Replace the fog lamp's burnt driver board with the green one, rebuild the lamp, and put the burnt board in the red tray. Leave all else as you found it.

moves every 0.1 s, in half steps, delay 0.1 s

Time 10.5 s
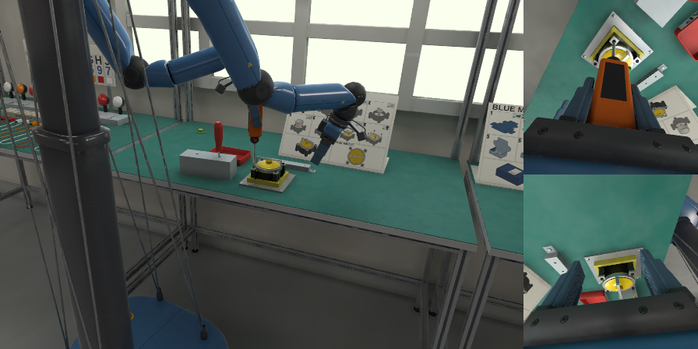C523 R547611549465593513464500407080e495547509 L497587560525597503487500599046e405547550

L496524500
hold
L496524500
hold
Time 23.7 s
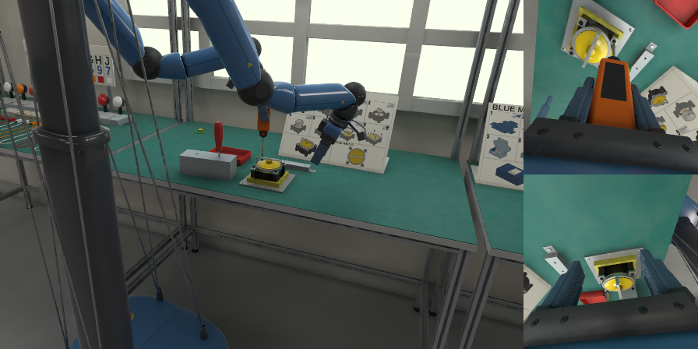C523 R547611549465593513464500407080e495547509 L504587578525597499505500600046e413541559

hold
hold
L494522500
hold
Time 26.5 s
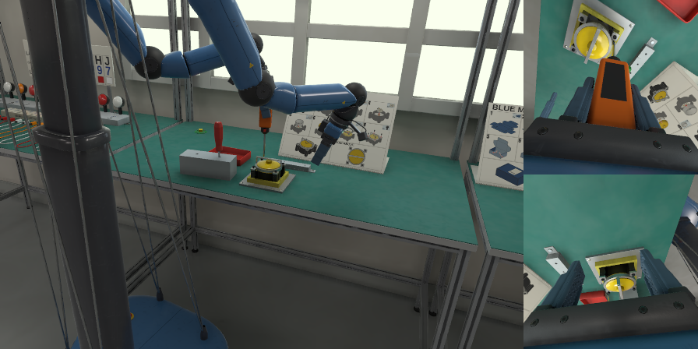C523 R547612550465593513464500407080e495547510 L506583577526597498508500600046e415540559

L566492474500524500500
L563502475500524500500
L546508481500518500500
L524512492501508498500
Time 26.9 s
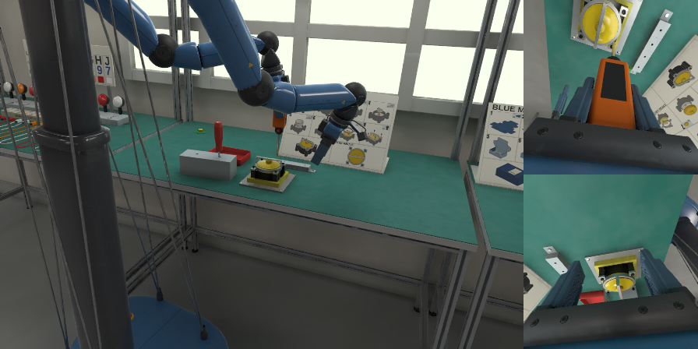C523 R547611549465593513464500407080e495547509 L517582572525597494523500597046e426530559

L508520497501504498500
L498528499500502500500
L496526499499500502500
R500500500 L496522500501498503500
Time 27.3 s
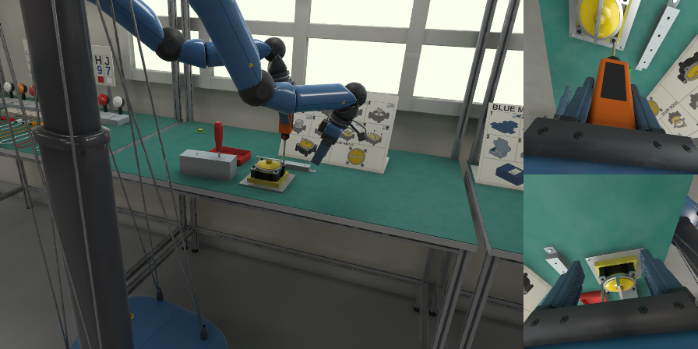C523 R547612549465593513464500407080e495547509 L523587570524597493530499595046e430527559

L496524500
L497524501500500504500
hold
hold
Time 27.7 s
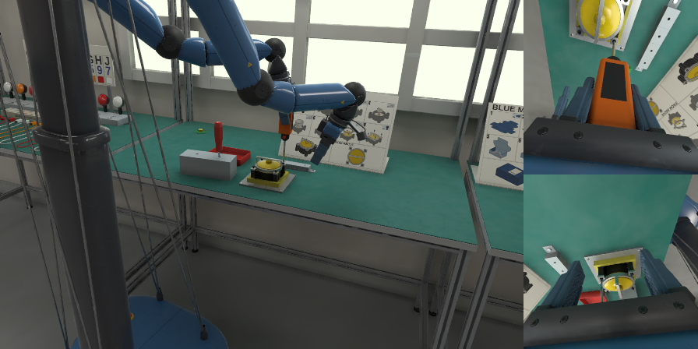C523 R547611549465593513464500407080e495547509 L523587570524597493530500596046e431525559

hold
L493522502
hold
hold
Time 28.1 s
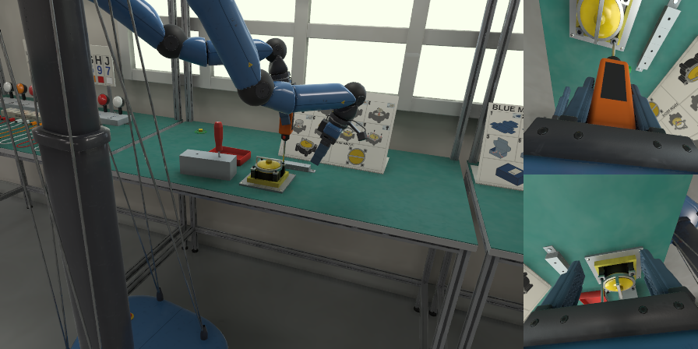C523 R547611549465593513464500407080e495547510 L523587570523597493530500595047e431525559

hold
hold
L494522500
hold
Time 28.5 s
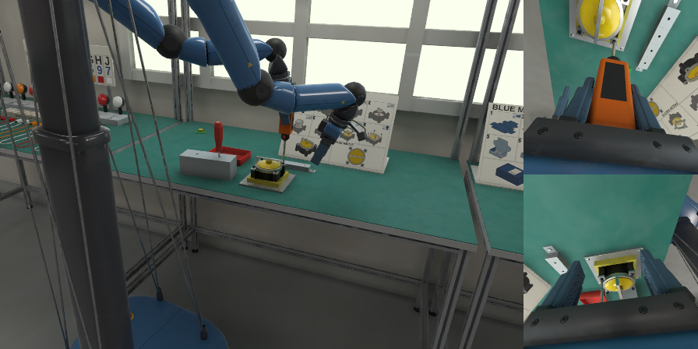C523 R547611549465593513464500407080e495547509 L523587570523597493530500595046e431525559

L495522502
L495522502
hold
L494522500
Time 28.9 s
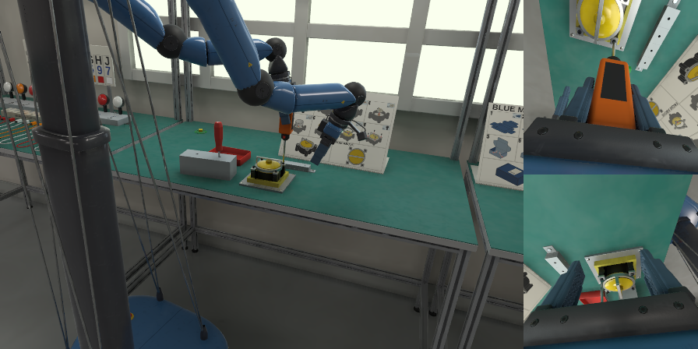C523 R547611549465593513464500407080e495547509 L523587570523597493530500595046e431525559

hold
L493522502
hold
hold
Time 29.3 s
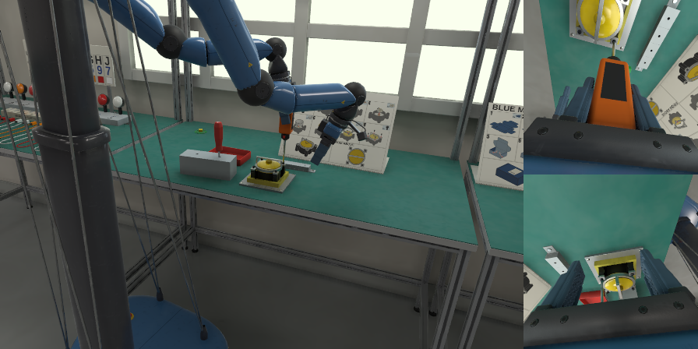C523 R547611549465593513464500407080e495547509 L523587570523597493530500595046e431525559

L495522502
hold
hold
L494522500
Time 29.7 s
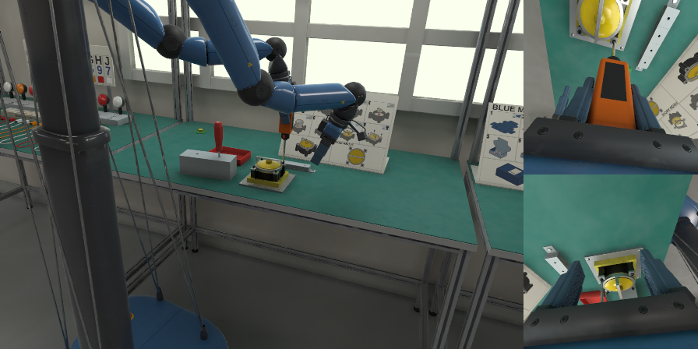C523 R547611549465593513464500407080e495547509 L523587570523597493530500595046e431525559

hold
hold
hold
hold
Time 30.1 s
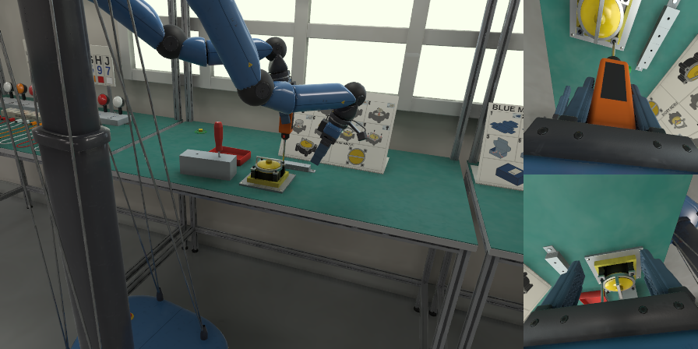C523 R547611549465593513464500407080e495547509 L523586570523597493530500595047e431525559

hold
hold
hold
hold
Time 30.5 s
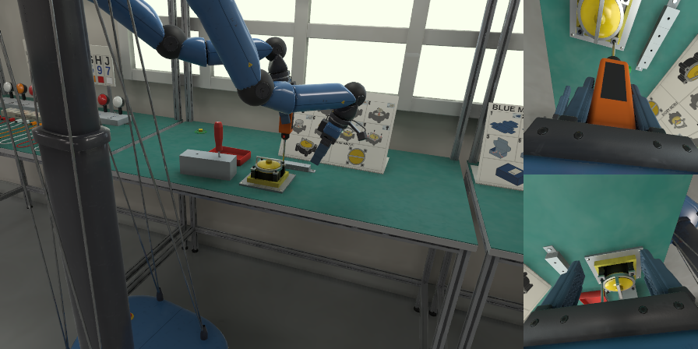C523 R547611549465593513464500407080e495547509 L523586570523597493530500595046e431525559

hold
L495504502500500500500
L496488500499500497500
L504478489499502497500
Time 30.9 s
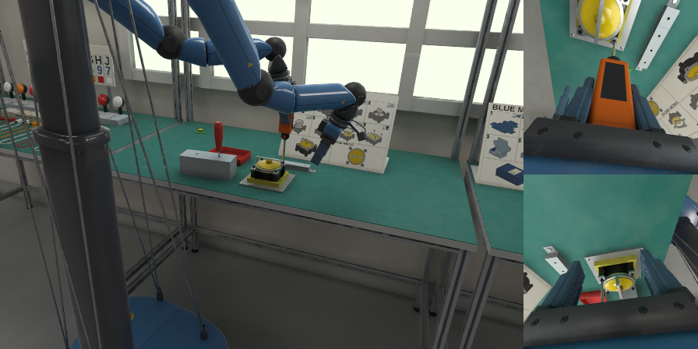C523 R547611549465593513464500407080e495547509 L523586570524597493530500595046e430526559

L510474474500506500500
L511480449500512500500
L505484431500518500500
L478494429500520500500
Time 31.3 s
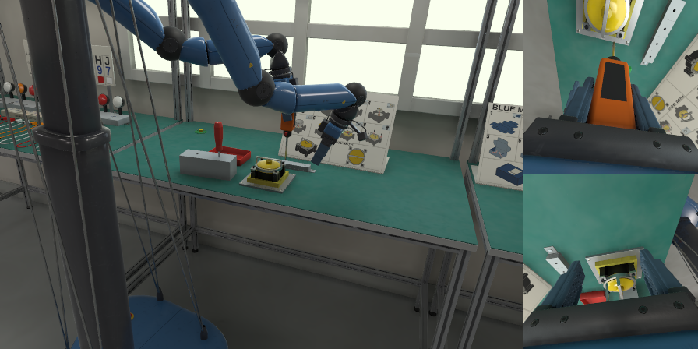C523 R547612550465593513464500407080e495547510 L524583564524597491535500594046e431526557

L454502442500520500500
L454510463500516500500
L468514484
L482524496500504500500
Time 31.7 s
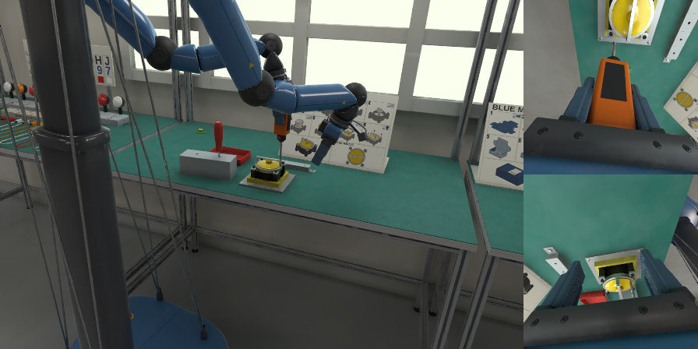C523 R547612549465593513464500407080e495547509 L517583552523597488547499588046e424533551

L494530498
L500528500501500503500
L499522502502498505500
L496524500
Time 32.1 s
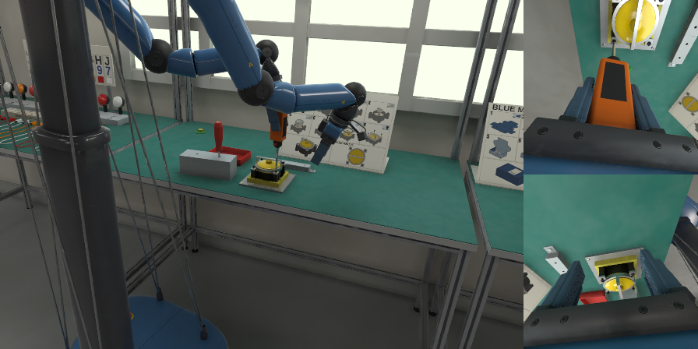C523 R547611549465593513464500407080e495547510 L515587551522597488549500587047e423534551

L495524502
hold
hold
hold
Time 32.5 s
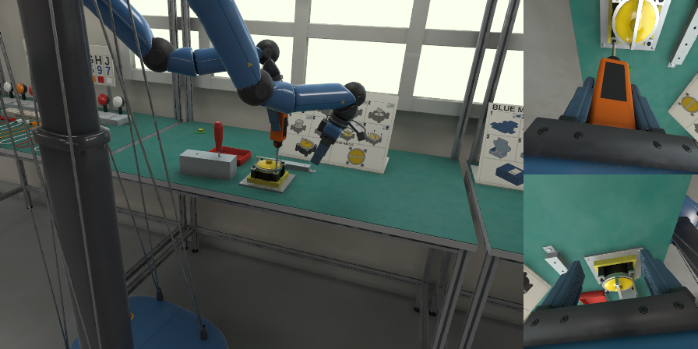C523 R547611549465593513464500407080e495547509 L516587551522597488549500587046e424534551

L495524502
hold
hold
L495524502
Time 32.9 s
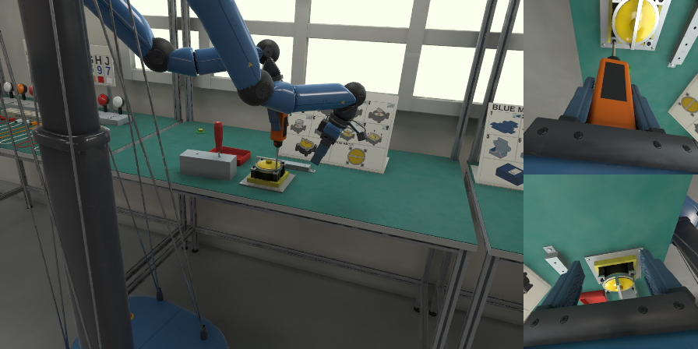C523 R547611549465593513464500407080e495547510 L516587551522597488549500587046e424534551

L495524502
hold
L495524502
hold
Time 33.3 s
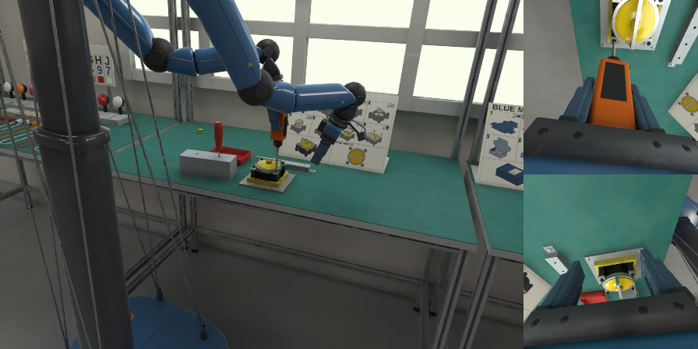C523 R547611549465593513464500407080e495547509 L516587551522597488549500587047e424534551

L495524502
hold
hold
L495520502
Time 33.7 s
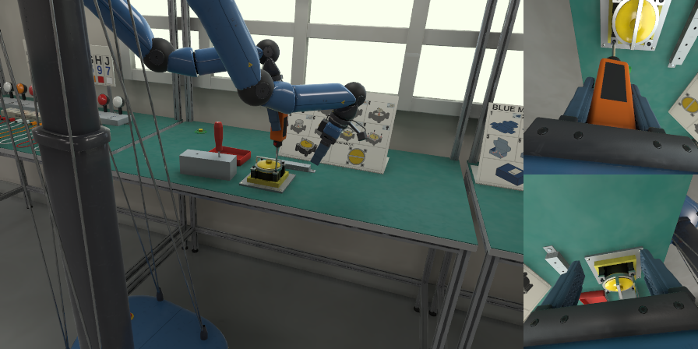C523 R547611549465593513464500407080e495547509 L515587551522597488549500587046e424534551

hold
hold
hold
L497520503
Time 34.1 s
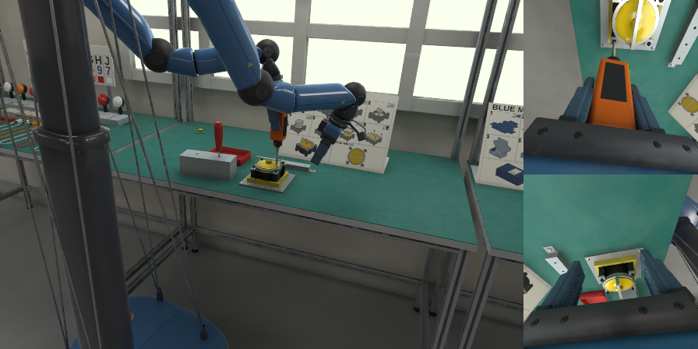C523 R547611549465593513464500407080e495547509 L515587551522597488549500587046e423534551

hold
hold
L495520502
hold
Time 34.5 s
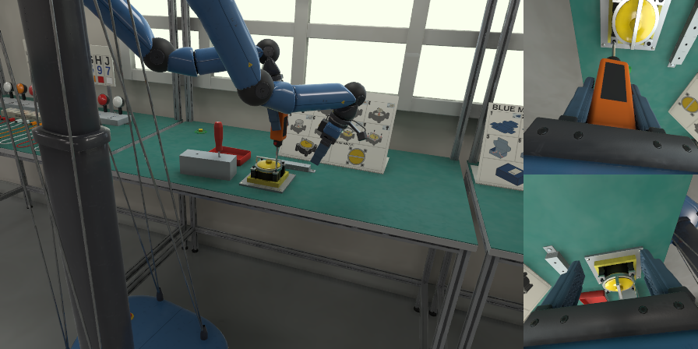C523 R547611549465593513464500407080e495547509 L516587551522597488549500587046e424534551

hold
hold
hold
hold
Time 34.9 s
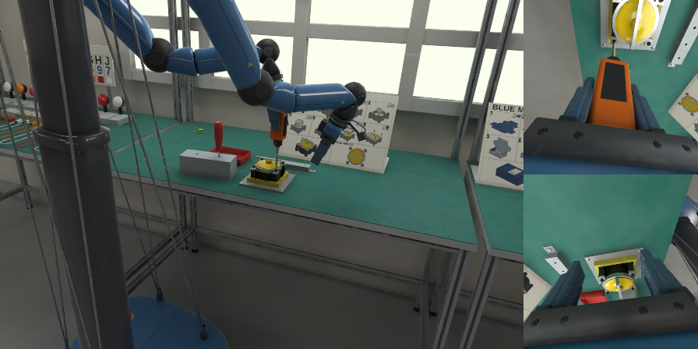C523 R547611549465593513464500407080e495547509 L515587551522597488549500587046e424534551

hold
hold
hold
hold
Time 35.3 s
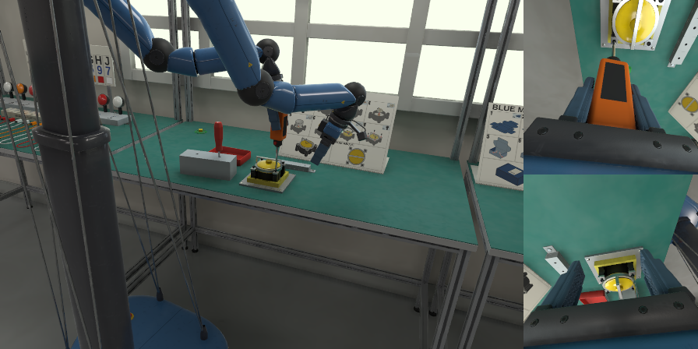C523 R547611549465593513464500407080e495547509 L515587551522597488549500587046e424534551

hold
hold
hold
L497504503500500500500
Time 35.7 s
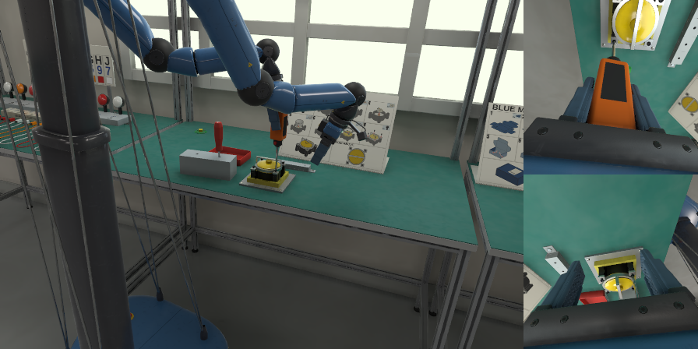C523 R547611549465593513464500407080e495547509 L515587551522597488549500587046e424534551

R499500502 L495486502501500498500
R486494508503502503500 L492476505
R465484513505506508500 L479474511500502500500
R437472519508512514500 L453482523500508500500
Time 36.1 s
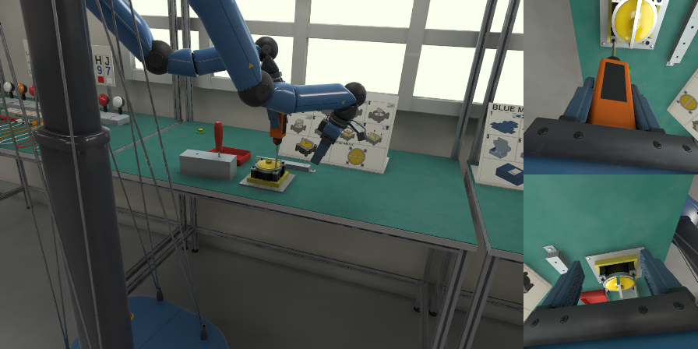C523 R546611550464592515463500407080e494548509 L515584552522597488549499587046e422536551

R415460528512516519500 L430488538500514500500
R404456534514518525500 L421494551498518499500
R400456537514518525500 L424496559498518499500
R402454538514520525500 L438500568500518500500
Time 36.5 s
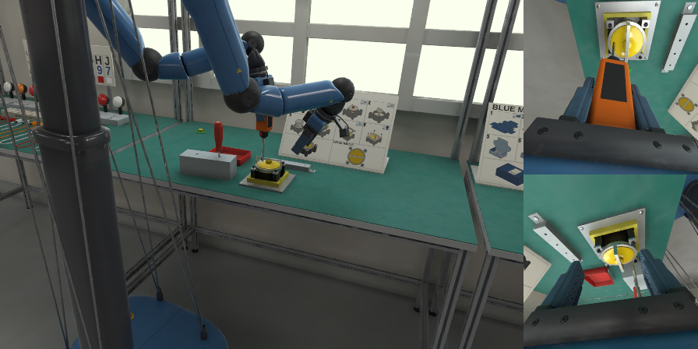C523 R530603556455585526453502412080e484552506 L502582560522597486557500582046e412542555

R403454536513520526500 L453502572502516501500
R407458536515520527500 L472506556502510501500
R412462535515518527500 L486512531499504502500
R424476531512514519500 L495508513
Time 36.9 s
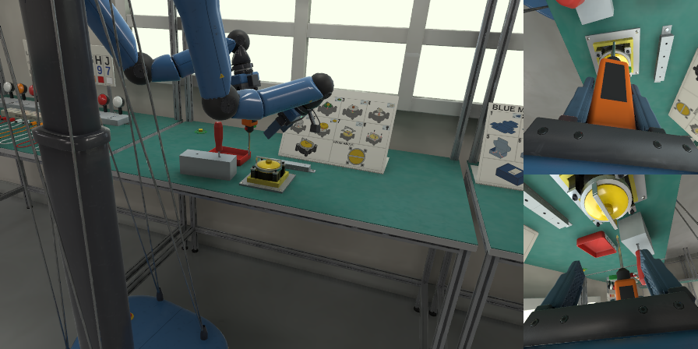C523 R511595564447575540441502419080e471556501 L492582573520597484565499576046e406545560

R437494530507508511500
R447518531504504506500
R456534532
R466534528
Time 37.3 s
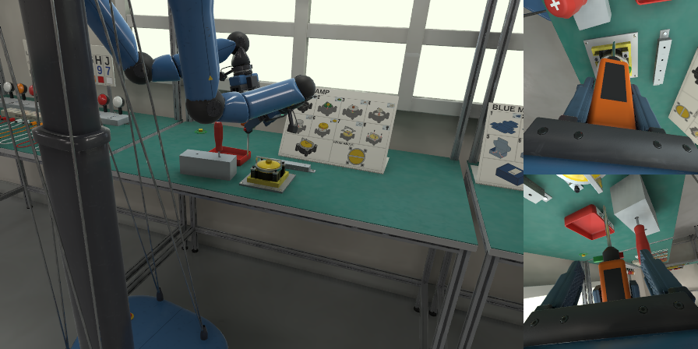C523 R496591571443565550434500425080e463557497 L491584576519597483566500575046e406545560

R476526519
R481514504
R485504490
R487500484500500500500
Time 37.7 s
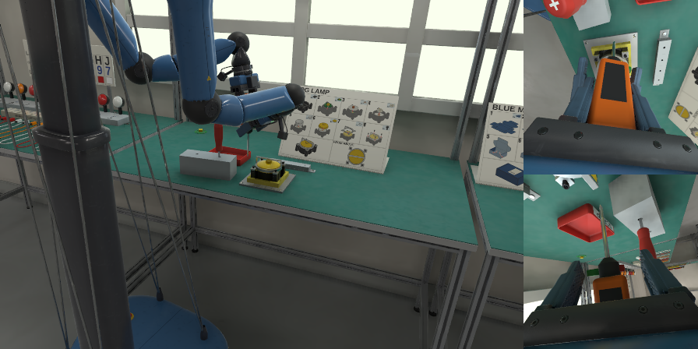C523 R489598576442564551434500425080e461557496 L491584576519597483566500575046e406545560

R490500488
R493498491
hold
R500500500
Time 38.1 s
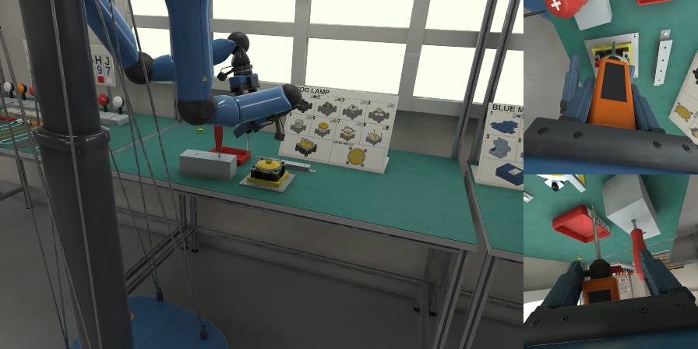C523 R486598574442564551434500425080e458557494 L491584576519597483566500575046e406545560

hold
R500498500
R507492498
R517486496
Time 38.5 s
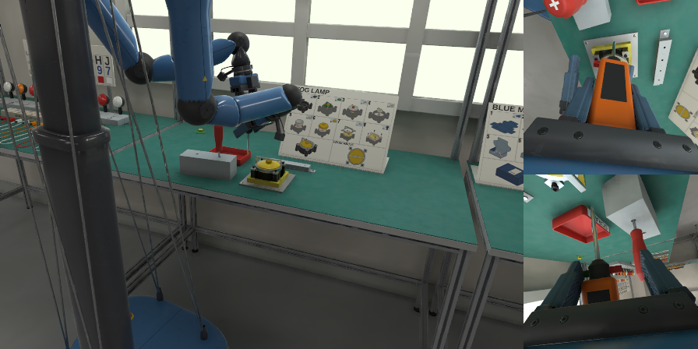C523 R486598574442564551434500425080e458557494 L491584576519597483566500575046e406545560

R522482491
R526478487500500500460
R536478479497498497460 L496490505500496500500
R544486474495496492460 L489480513500490500500
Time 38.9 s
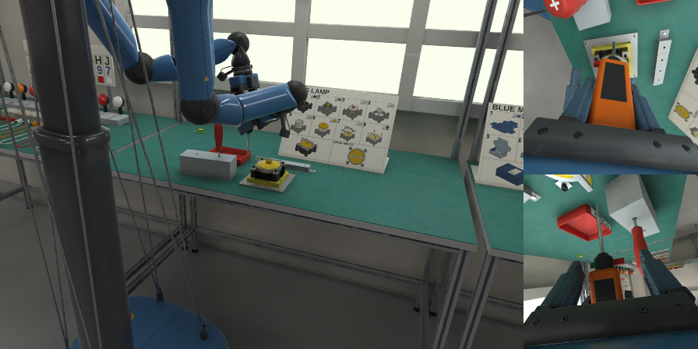C523 R491594572442564551434500425080e460557495 L491584576519597483566500576046e406545560

R535502481490492481500 L482466525501480498500
R519516490485488473460 L476454534500472500500
R511526493482488470465 L472446541500468500500
R513530494482488470500 L468442544500466500500
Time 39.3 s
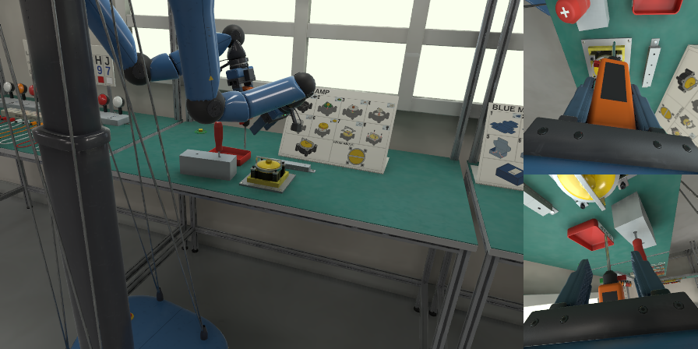C523 R498594568448575542439502421049e463557497 L488577581522597486554500584046e404546561

R515530495483488470500 L468444544500466500500
R515532495483488470500 L470446544500466500500
R515534495482486470500 L469456548501466498500
R517534496482486470500 L466468551504466495500
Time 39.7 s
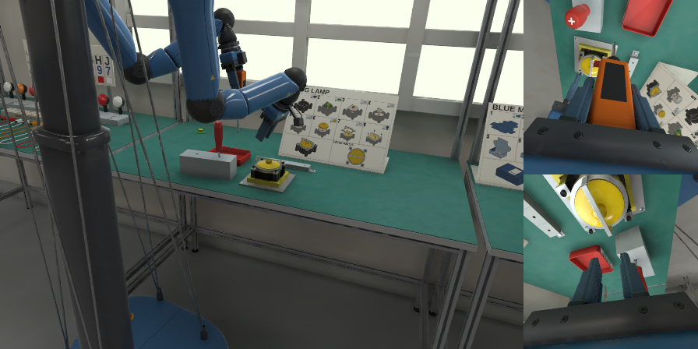C523 R502601567464589527447504415028e463557498 L481565591525597492530500595046e402546565

R517534496483488470500 L461484558504466495500
R516532497483488470500 L456494560501466498500
R514532497483488470500 L453498561498466499500
R514528497485488471500 L455498562499466502500
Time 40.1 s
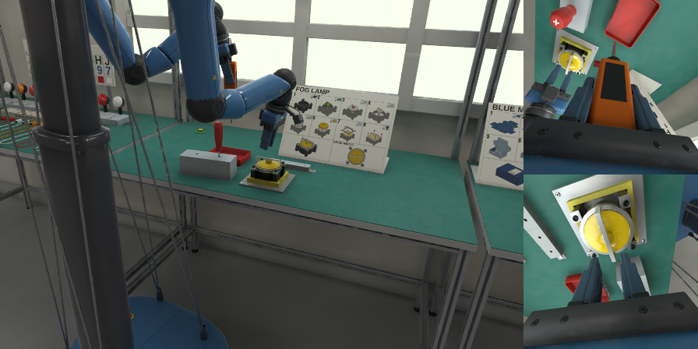C523 R505609566483598511457502410028e463557499 L473561603529596501505498600046e398547567

R512520496489492479500 L457498558499466502500
R508512497492494486500 L460496555500468500500
R503506499 L470498540500478500500
R501502498499500497500 L480498525499486502500
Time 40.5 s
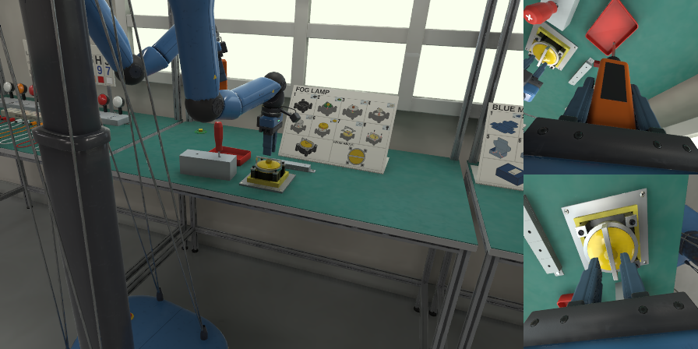C523 R508614565499600501463500407028e462557500 L464561617527596507479499598046e395548571

hold
L497496501
hold
hold
R497512501
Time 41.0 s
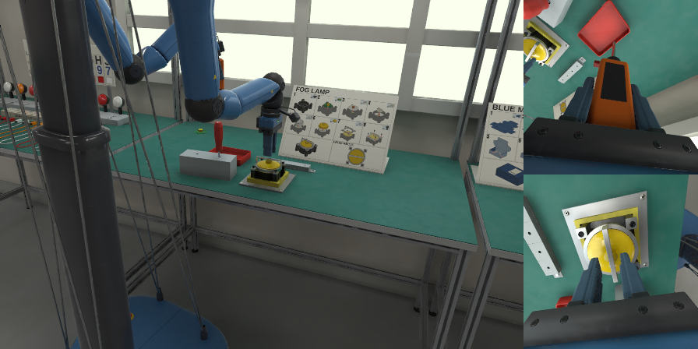C523 R508614565500600500463500407028e462557499 L461561620526596508473499596046e394548572

R497524501
R498526499
R498520499 L500498500
R498510499
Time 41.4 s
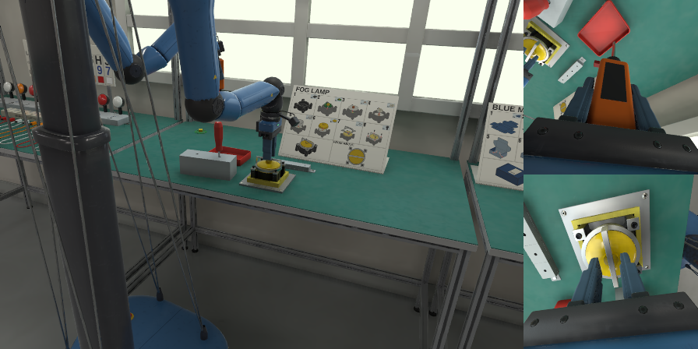C523 R508618565500600500463500407028e462557500 L461561620526596508473499596046e394548572

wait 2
R501500498500500500472
hold
R500498500
hold
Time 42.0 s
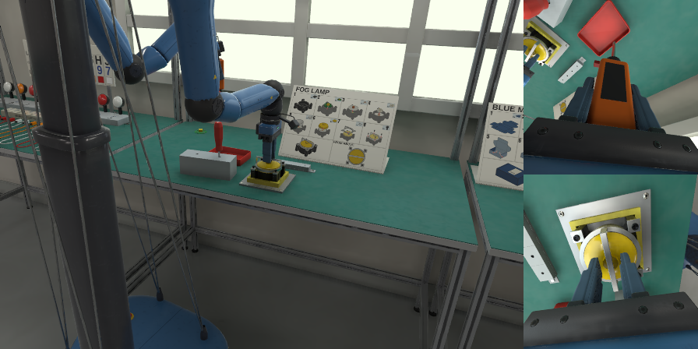C523 R508620565500600500463500407028e462557500 L461561620526596508473499596046e394548572

hold
hold
hold
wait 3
R500482500
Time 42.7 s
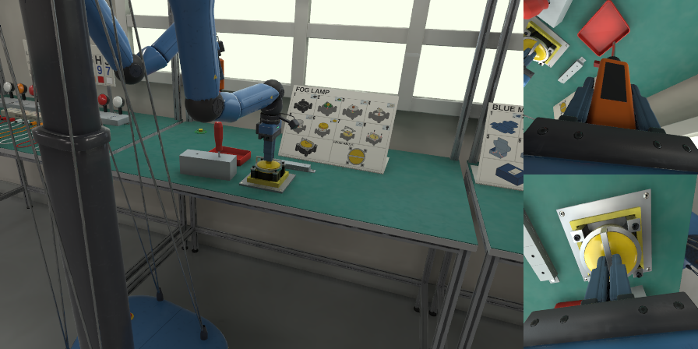C523 R508620565500600500463500407007e462557500 L461562620526596508473499596046e394548572

R500466500
R499460497
R499462497
R500476500
